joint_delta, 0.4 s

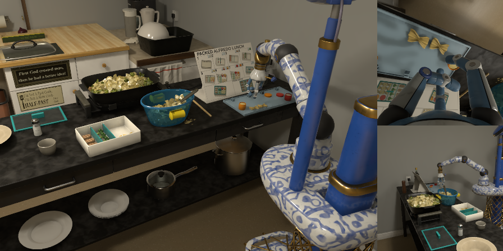R joints -1 50 -19 62 20 73 -110, 641 -67 920, -2 8 -100, -4 100 8, 31, tips 0 29 102, 18 10 146, -19 11 146. Torso joints 495. Base. Camera -831 864 1690, 81 -30 -50, -34 -94 2

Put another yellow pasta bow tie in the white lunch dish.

R507511507496503488486501t500500500i500500500m500500500 B500500500
